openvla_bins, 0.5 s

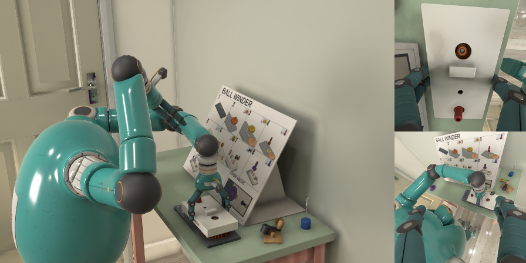R -103 -52 1315, 27 39 88, 76 47 -44, 126, tips 0 -75 146, 12 74 147, -12 74 147. L 39 265 1548, 3 94 33, -91 16 -39, 103, tips 0 62 146, 12 -58 146, -12 -58 147. Base. Camera 1722, -3 -94 -33

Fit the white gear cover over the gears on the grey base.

128 128 128 128 128 128 255 128 128 128 128 128 128 128 128 128 128 137 131 128 128 128 179 128 128 128 128 128 128 128 128 128 128 128 128
